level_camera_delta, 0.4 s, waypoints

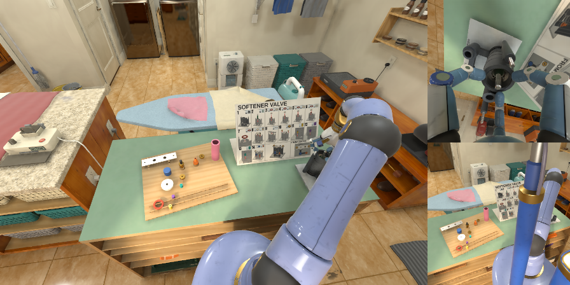R 481 618 525, 2 100 1, 2 -1 100, 48, tips 0 -33 133, 26 17 132, -26 17 133. Base. Camera 750, 0 72 69, 100 0 0

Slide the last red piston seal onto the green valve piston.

R476453495500500500502t500500500i502499501m498500500 B500500500
